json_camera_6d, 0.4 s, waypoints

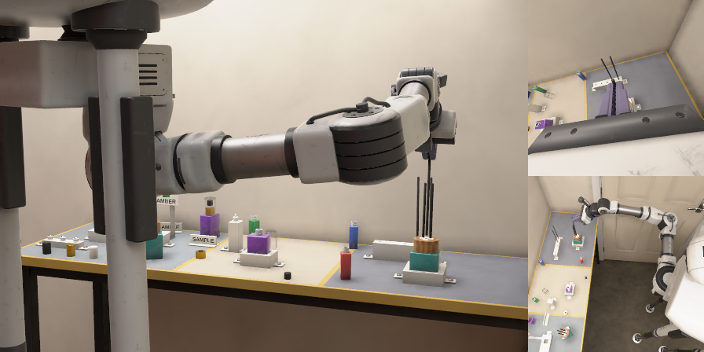R 328 -46 1423, 28 48 83, 94 6 -35, 3. Base. Camera 422, 0 -99 -14
{"arm": {"position": [0.328, -0.046, 1.423], "rotation": [0.215, -0.875, 0.434, 0.937, 0.059, -0.345], "gripper": 0.003}, "base": [0.000, 0.000, 0.000]}

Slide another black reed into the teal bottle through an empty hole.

{"arm": {"position": [0.328, -0.037, 1.424], "rotation": [0.215, -0.875, 0.434, 0.937, 0.058, -0.345], "gripper": 0.000}, "base": [0.000, 0.000, 0.000]}
